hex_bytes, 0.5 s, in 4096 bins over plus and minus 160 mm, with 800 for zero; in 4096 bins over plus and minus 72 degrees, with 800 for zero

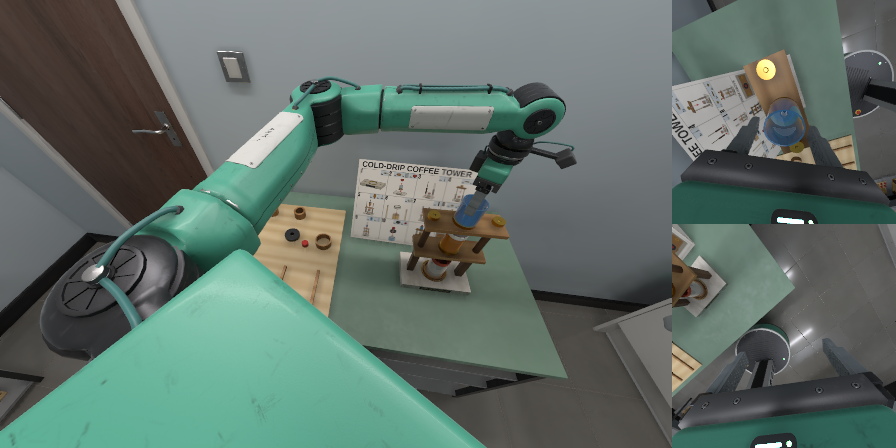R 511 327 67, 0 100 0, 78 0 -62, 110. L 332 381 402, 0 100 -1, -62 0 -78, 71. Base. Head 38 49. Camera 1475, 0 76 65, 100 0 0

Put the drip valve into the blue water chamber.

7FC8017FE8008008000005DC89A6E0800800800871800800800800800
